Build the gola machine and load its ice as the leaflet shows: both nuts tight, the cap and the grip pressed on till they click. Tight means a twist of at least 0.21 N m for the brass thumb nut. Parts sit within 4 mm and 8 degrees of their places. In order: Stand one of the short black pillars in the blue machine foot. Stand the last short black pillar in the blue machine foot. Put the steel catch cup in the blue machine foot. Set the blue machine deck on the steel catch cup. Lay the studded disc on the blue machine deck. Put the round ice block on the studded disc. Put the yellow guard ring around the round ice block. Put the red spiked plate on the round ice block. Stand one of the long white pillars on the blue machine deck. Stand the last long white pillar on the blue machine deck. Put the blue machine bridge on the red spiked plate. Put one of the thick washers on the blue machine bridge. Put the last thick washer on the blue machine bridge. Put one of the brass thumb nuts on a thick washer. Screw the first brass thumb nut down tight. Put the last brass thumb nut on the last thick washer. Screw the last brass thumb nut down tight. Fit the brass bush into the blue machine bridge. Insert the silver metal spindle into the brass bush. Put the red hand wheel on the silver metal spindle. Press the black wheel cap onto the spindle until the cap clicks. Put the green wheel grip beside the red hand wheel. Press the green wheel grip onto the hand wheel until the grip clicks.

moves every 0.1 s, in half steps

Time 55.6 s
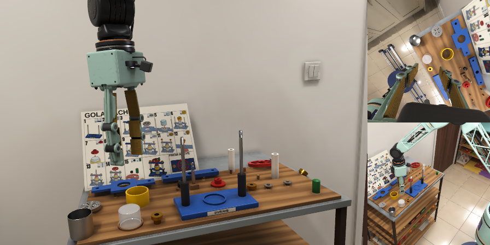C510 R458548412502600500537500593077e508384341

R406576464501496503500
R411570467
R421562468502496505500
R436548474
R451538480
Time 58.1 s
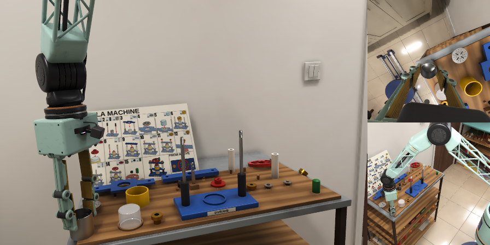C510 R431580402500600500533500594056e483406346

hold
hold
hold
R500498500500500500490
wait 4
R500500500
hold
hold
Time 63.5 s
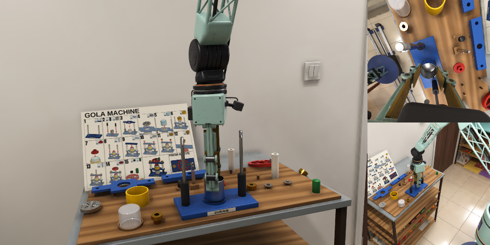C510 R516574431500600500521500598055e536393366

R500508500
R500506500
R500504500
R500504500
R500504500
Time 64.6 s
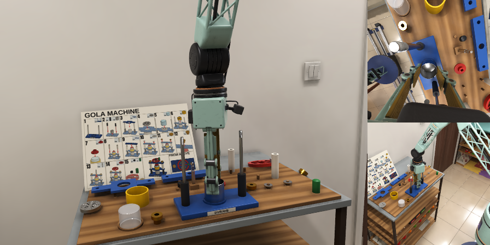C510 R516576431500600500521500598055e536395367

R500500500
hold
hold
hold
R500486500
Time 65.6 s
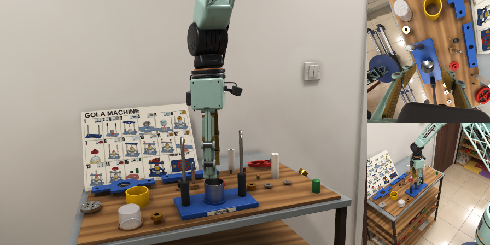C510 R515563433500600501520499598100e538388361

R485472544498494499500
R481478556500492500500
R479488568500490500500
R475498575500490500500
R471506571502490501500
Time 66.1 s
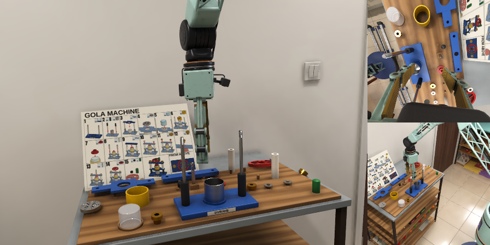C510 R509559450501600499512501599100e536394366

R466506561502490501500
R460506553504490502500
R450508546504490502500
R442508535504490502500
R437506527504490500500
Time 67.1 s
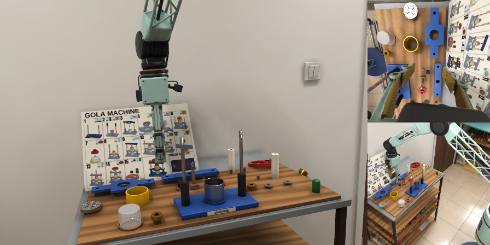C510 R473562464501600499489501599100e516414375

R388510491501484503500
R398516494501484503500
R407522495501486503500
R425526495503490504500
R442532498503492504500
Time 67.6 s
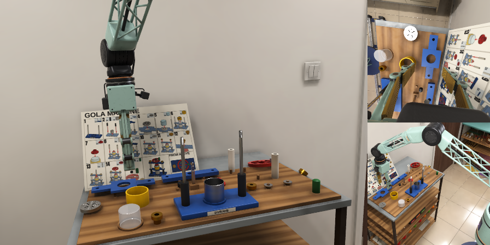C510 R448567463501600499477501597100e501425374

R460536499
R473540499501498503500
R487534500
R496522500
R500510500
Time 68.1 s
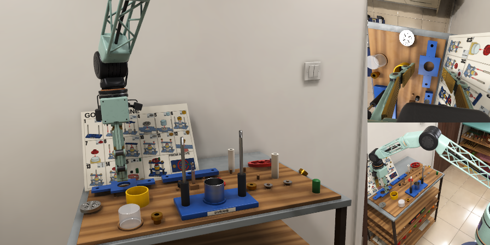C510 R443575463501600499476501597100e496432376

hold
hold
hold
hold
R502514501
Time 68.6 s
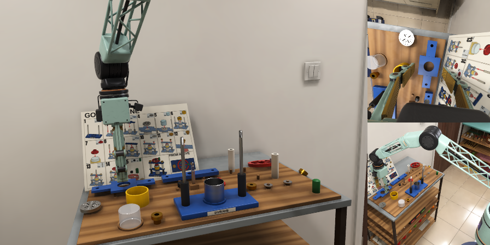C510 R443576463500600500476500597100e496432376

R502530501
R502542501
R502540501
R500530500
R500520500
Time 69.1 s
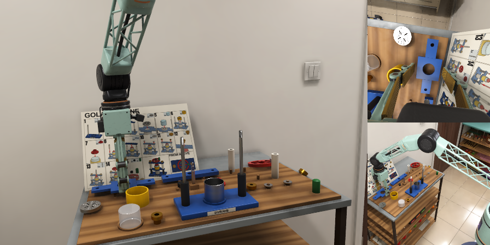C510 R443585463500600499476501597100e495437378

R500508500
hold
hold
R500500500500500500475
hold
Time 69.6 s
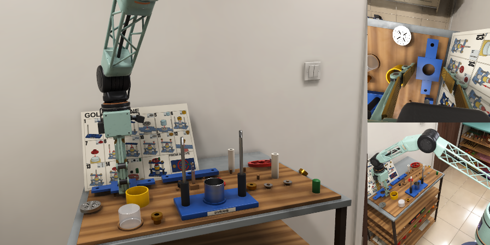C510 R443586463500600500476500597093e495438378

hold
hold
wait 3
R500500500500500500490
hold
hold
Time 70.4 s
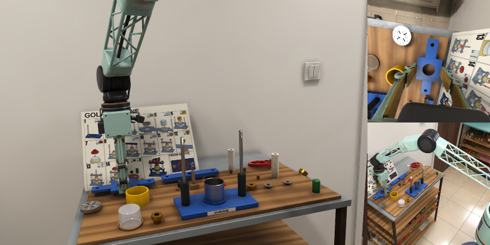C510 R443586463500600500476500597083e495438378

hold
hold
R500484500
R500464500
R500434500
R500416500
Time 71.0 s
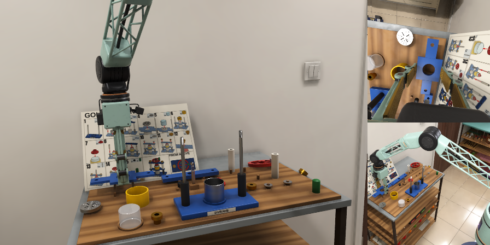C510 R443579463500600500476500597083e496433376

R504412497
R506418497
R512428495
R520430493
R527436488
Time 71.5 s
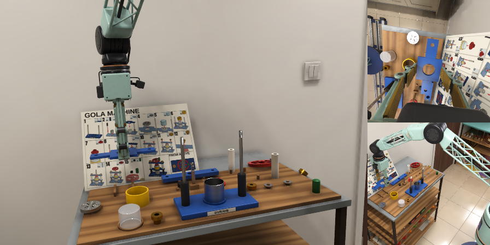C510 R447556462500600500476499597083e501420371

R533442486
R539450483
R547454480
R554460477
R563462473
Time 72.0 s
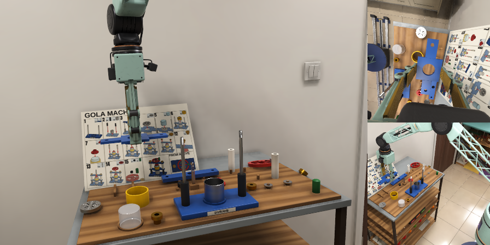C510 R457544457499600501476499597083e509406365

R577462467
R592460461
R604458456
R607456454
R609456455
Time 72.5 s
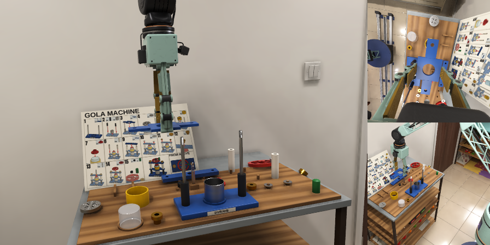C510 R485533445498600502476498597083e525386354

R606458456
R597464460
R585472465
R574482470
R565494474
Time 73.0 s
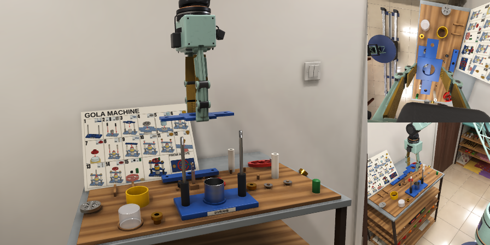C510 R508526434499600501476499597083e540373344

R550506479
R538520484
R525532491
R514538496
R505534498
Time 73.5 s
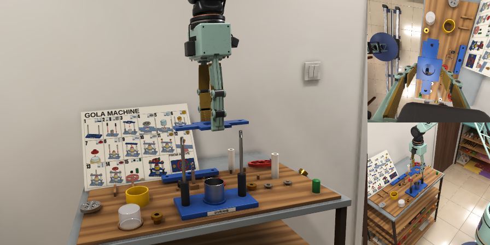C510 R516533431500600499476501597083e543373344

R501524498
hold
hold
R500498500
hold
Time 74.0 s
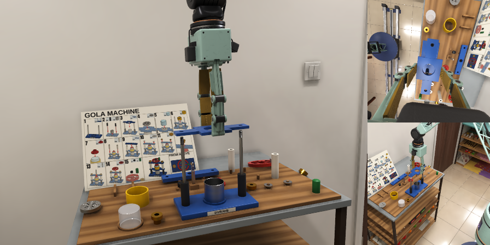C510 R516535431500600500476500597083e543374346

hold
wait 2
R500502500
R500506500
R500510500
R500510500
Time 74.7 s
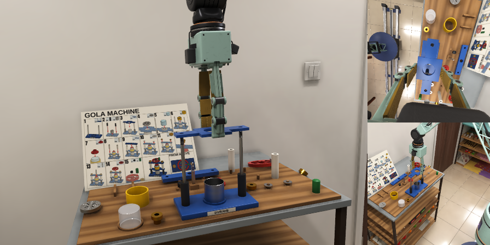C510 R516537431500600500476500597083e543375347

R500510500
R500510500
hold
hold
hold
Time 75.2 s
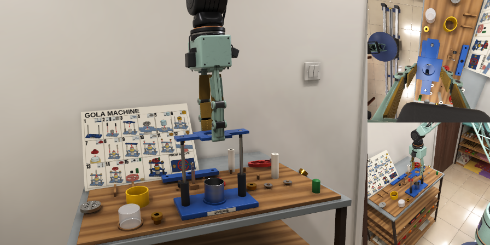C510 R516539431500600500476500597083e542375348

R500516500
R500534500
R500560500
R500574500
R500582500
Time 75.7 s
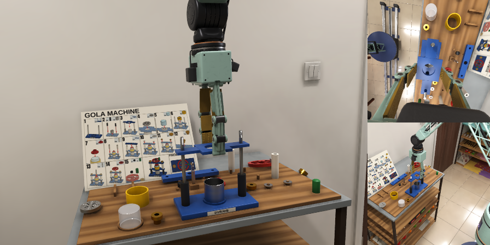C510 R516551431500600499476501597083e540381354

R500580500
R498570499
R500556500
R501538498
R500520500502500501500
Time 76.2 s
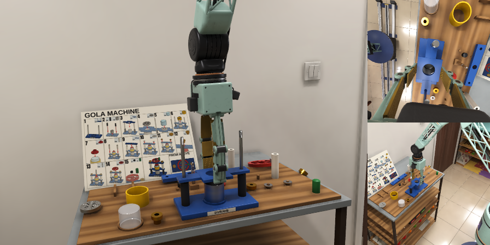C510 R516568431500600500476501597083e537390363

R500508500
hold
R500500500
hold
R500502500500500500513
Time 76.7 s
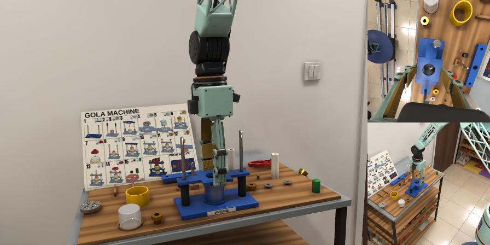C510 R516569431500600500476500597083e537390363

hold
hold
hold
hold
hold
R500482500
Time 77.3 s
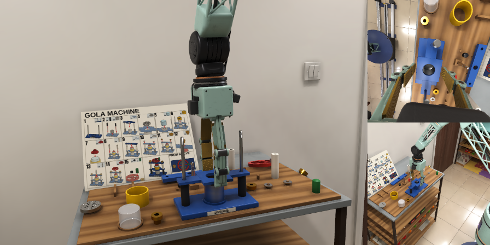C510 R516569431500600500476500597096e537390363

R498466499500500500483
R493454496
R484456496
R468460492
R452468483498502499500
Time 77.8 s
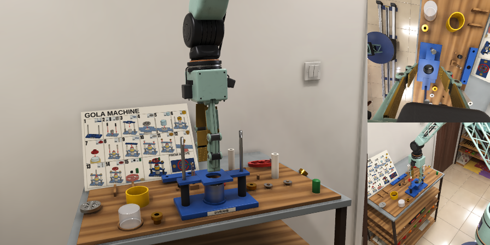C510 R512559430500600501476499597079e537384357

R435482478
R420492475500504500500
R404504468500504500500
R393510467499504502500
R393512471499504502500
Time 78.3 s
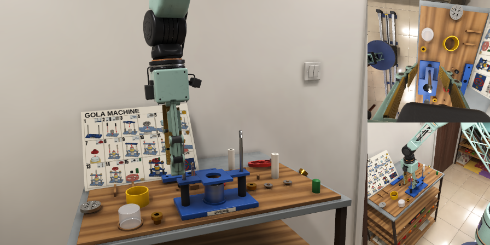C510 R486558422501600500480500598079e523385352

R397512480499504502500
R398514490499504502500
R401514498498504504500
R400514507500504504500
R398514515500504504500
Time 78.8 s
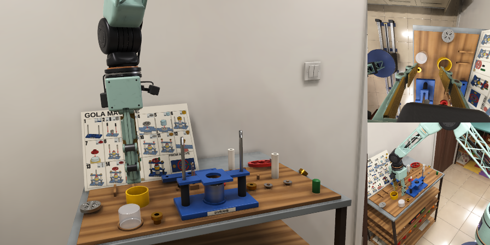C510 R459561421501600500484501599079e507393351

R396514523501504503500
R400516529501504503500
R408518532503504504500
R416522529
R428528524502502505500
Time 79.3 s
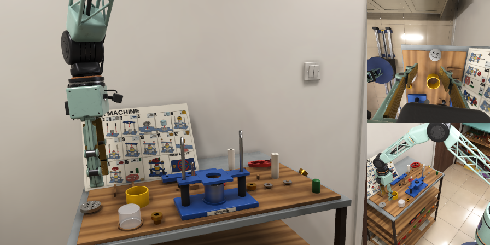C510 R434565429502600499487501599079e492408355

R440534522502502505500
R456544517503502504500
R468544512
R485536507
R495524504
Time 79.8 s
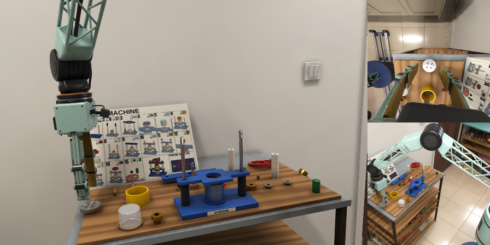C510 R425575432502600499488501599079e484420359

R499512502
hold
R502500501
hold
hold
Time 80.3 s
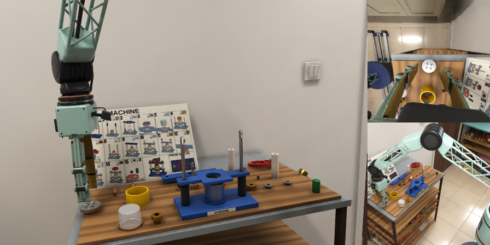C510 R425577432500600500488500599079e484420359

hold
R502514501
R502528501
R501540503
R502542501
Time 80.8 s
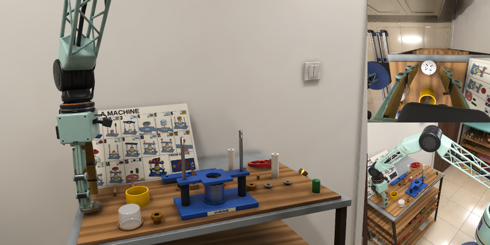C510 R426583432500600500488500599079e483423361

R502534501
R500520500
R500506500
hold
hold
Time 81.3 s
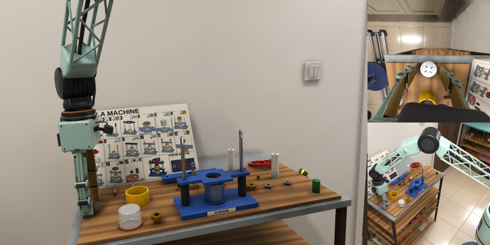C510 R426587433500600500488500599079e482426362

R500500500500500500471
R500500500
hold
hold
hold
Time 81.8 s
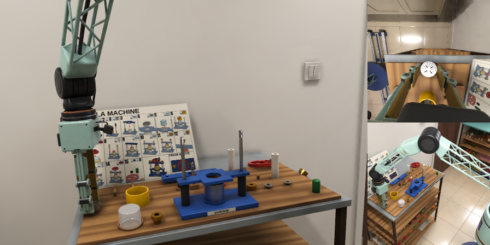C510 R426587433500600500488500599057e482426362

hold
hold
R500500500500500500490
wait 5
R500484500
R500462500
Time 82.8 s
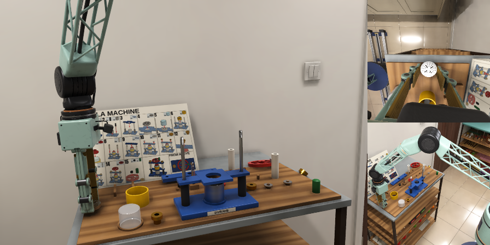C510 R426585433500600500488500599057e483426362

R500428500500502500500
R500406500500506500500
R501402498498508499500
R503410499498508499500
R506422501498508499500
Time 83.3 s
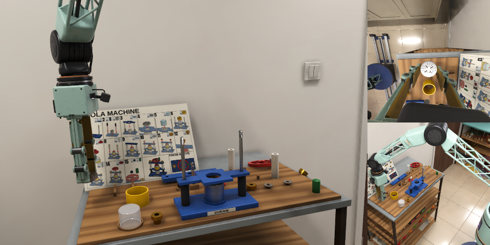C510 R426562432500600501494499600057e488413356

R513428500498510499500
R521434500498510499500
R530440500498508499500
R538446501500508500500
R546452500498510499500
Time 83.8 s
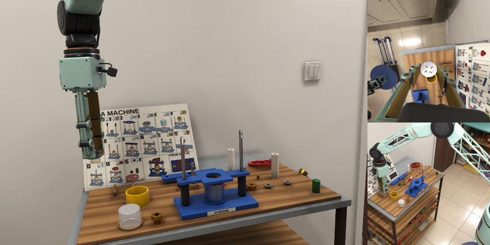C510 R434546432499600501503499600057e495401352

R553456499498510499500
R566462500499510497500
R584468500499512497500
R598470499498514499500
R612470500496516498500
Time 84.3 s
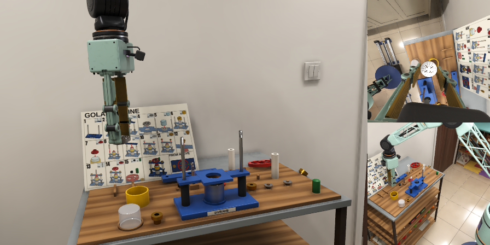C510 R455537432499600501514499599057e508389348

R621468500496516498500
R624468499497516496500
R624470499497516496500
R615472499500516496500
R605474500498516495500
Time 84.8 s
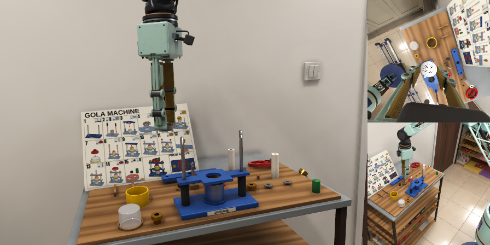C510 R487529431498600501529499596057e528377344

R591478500498514495500
R580486500497510496500
R568496501499508497500
R564504501499508497500
R555516500499508497500
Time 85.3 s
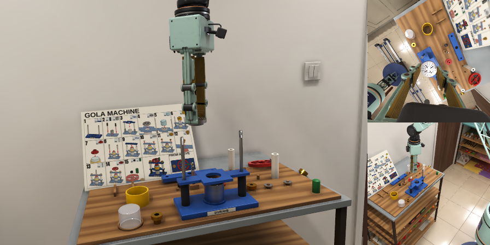C510 R507527431499600500538500592057e539372342

R547526501499508497500
R536538501499508497500
R530546500499508497500
R521560500501508498500
R512570500501508498500
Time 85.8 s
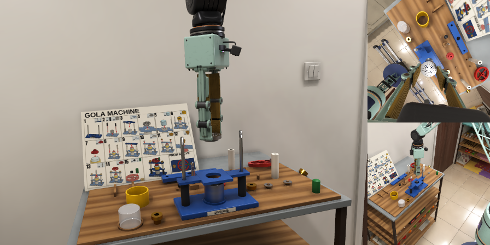C510 R515540431500600499545501589057e542375347

R504582500503506499500
R502588501503506499500
R500576500
R500558500
R501538498
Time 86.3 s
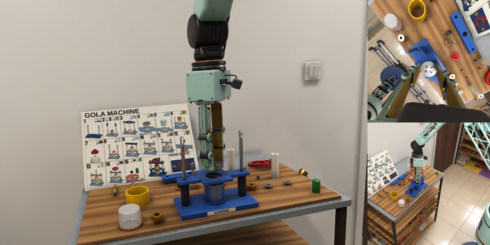C510 R516560431500600500548500588057e539385358

R501524498
hold
R500502500
hold
hold
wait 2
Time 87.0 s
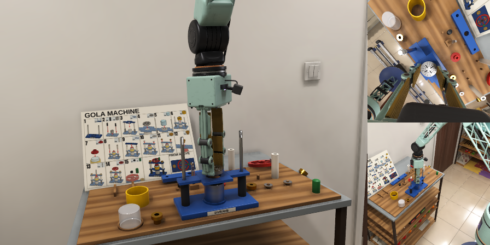C510 R516563431500600501548499588057e538386359

R500500500
R500506500
R500508500
R500508500
R500504500
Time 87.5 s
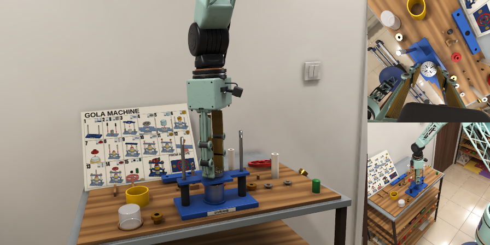C510 R516564431500600500548500588057e538387360

R500502500
R500504500
R500506500
R500506500
hold
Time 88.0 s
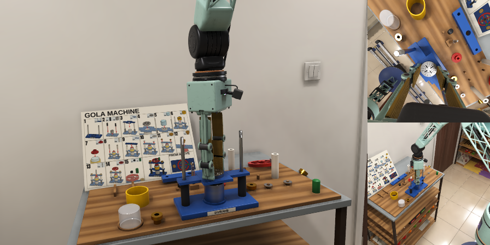C510 R516566431500600500548500588057e538388361

R500498500
hold
hold
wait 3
R500500500500500500513
hold
